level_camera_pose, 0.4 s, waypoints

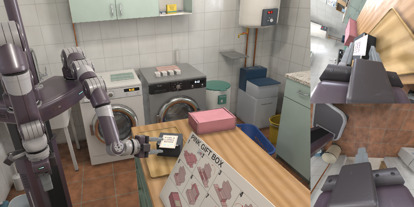R -404 578 679, 0 100 -1, 45 -1 -89, 0. L -17 636 993, 82 30 49, -9 91 -40, 45. Base. Camera 746, -2 39 92, 100 6 0
R399644420500600499545499411000 L496659498582530549491591460045 B500500500

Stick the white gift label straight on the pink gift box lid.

R399644420501600499545499411000 L505664503583530548490591459005
